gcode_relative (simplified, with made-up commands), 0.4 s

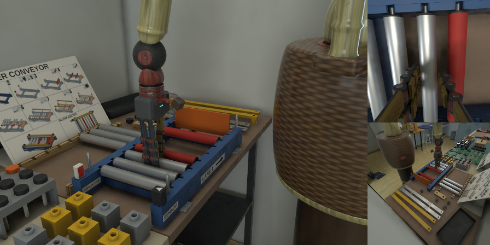R 380 335 69, 0 0 -100, 39 -92 0, 29. Base. Camera -318 766 487, 74 -56 -36, -61 -79 -2

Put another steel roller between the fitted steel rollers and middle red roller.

G91 G1 X-0.5 Y0.0 Z-0.1 A-0.2 B0.1 C0.0 S43.9
